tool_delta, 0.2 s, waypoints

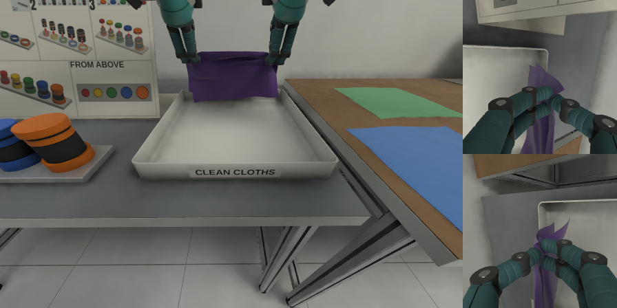R 99 61 436, 0 86 51, 2 51 -86, 0, tips 0 -7 143, 12 9 146, -12 7 144. L -92 66 424, 0 86 50, -1 -50 86, 0, tips 0 20 143, 12 7 143, -12 7 143. Base. Head 0 40. Camera 196, 0 64 77, 100 0 0

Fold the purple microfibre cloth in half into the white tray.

R500510508500500500500t500509496i500490496m500493497 L500490509t500493498i500504498m500504498 B500500500
